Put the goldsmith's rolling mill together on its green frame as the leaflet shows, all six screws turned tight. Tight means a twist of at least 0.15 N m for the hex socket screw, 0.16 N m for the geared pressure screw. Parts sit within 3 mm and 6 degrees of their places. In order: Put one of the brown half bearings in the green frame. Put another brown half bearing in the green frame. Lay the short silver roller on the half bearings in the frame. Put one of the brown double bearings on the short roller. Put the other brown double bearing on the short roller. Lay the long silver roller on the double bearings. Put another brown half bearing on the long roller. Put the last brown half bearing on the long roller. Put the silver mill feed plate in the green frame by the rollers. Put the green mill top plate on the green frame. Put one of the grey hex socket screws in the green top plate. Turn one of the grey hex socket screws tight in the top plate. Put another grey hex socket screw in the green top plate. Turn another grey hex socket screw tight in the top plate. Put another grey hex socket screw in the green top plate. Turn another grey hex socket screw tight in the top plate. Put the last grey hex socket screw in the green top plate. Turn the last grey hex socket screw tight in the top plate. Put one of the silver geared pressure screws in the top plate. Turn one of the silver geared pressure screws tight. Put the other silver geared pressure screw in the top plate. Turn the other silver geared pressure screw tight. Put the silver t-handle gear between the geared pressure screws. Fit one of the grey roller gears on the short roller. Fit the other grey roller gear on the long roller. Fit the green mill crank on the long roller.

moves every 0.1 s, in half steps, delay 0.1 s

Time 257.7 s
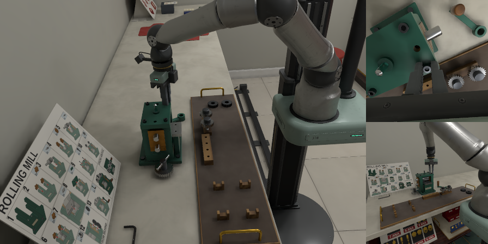C534 R478636483500600500546500589012e552550439

R500500500500608500500e489536466
R500498500500610500500
R500498500501610499500
R500498500500608500500e488540473
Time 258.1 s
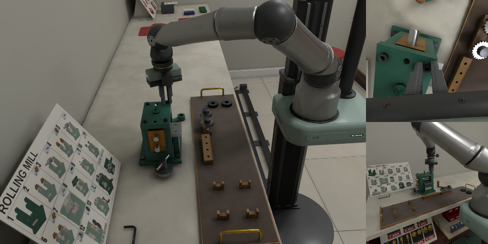C534 R478636483500600500597500525012e550557432

R500498500500608500500
R500498500500610500500
R500498500500610500500e489538480
R500498500501610499500
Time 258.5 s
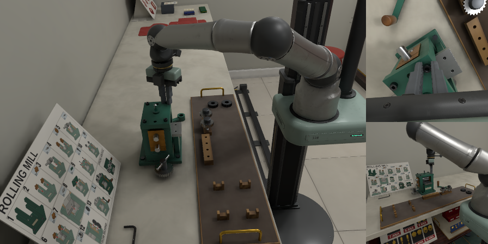C534 R478636483500600500584500445012e548565427

R500498500501610499500e489538483
R500498500500610500500
R500498500500602500500e492532489
R500498500500562500500
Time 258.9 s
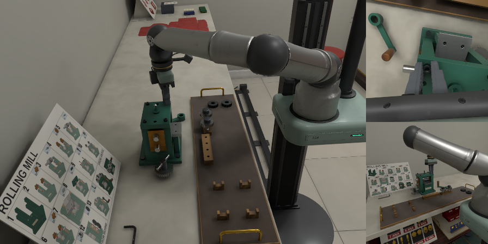C534 R478636483500600500515500401012e545574423

R500498500500522500500
hold
hold
R500498500500498500510
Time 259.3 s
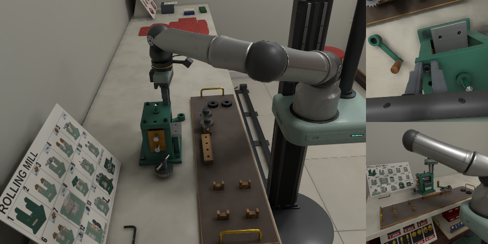C534 R478636483500600500487500401012e545576422

R500498500500498500507
hold
hold
R500500500500494500500
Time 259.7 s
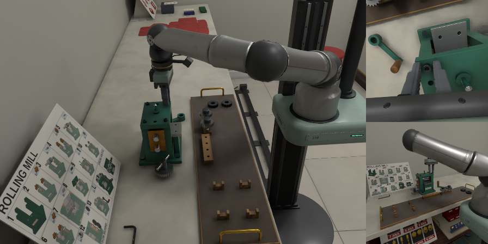C534 R478636483500600500488500401019e545576422

R500500500500454500500
R500500500500412500500e508474509
R500500500500394500500
R500500500500392500500e510468513
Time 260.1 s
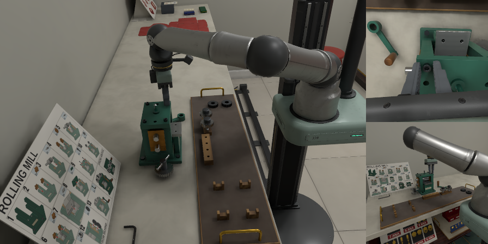C534 R478636483500600500522500402019e546573423

R501500501500390500500
R500500500500390500500e511464517
R500500500499390501500
R500500500499390501500e511464523
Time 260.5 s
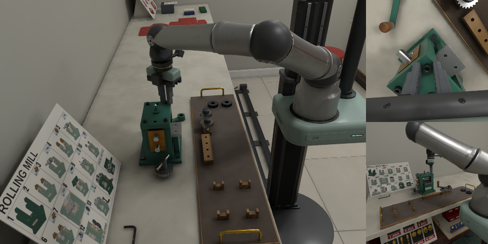C534 R478636483500600500587500451019e548565427

R501498501500390500500
R500500500500392500500
R500500500500392500500e510464527
R500500500500390500500
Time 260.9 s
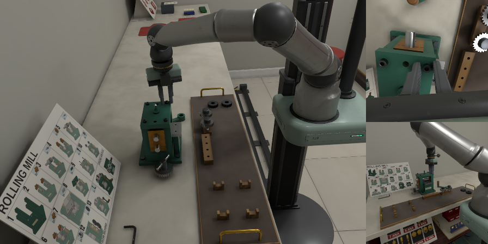C534 R478636483500600500595500531019e550557433

R500500500500390500500e509468530
R500498500500390500500
R500500500500390500500
R500500500500392500500e508470534
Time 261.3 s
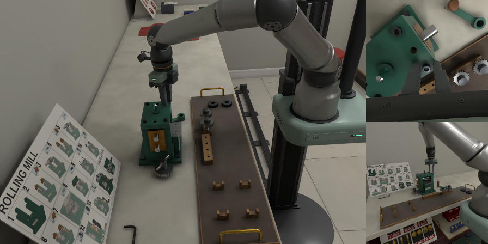C534 R478636483500600500540500592019e552550440

R500500500500392500500
R500500497500390500500
R500498500499390501500e508478534
R501498501499392501500
